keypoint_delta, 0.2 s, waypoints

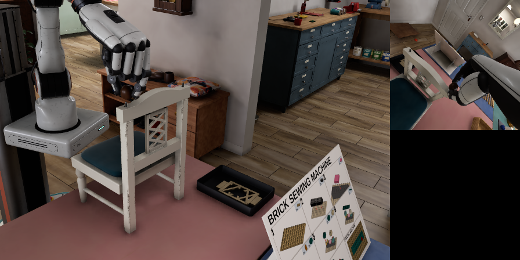R -145 297 817, 0 100 -1, 91 0 -41, 11, tips 21 45 176, 22 90 178, 9 64 89, -14 60 79, -31 59 72. Base. Camera 1460, 2 44 90, 100 -5 0

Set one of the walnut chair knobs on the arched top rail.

R498503500509500496489500505t501512497i502488497m500500500r500500500l501500500
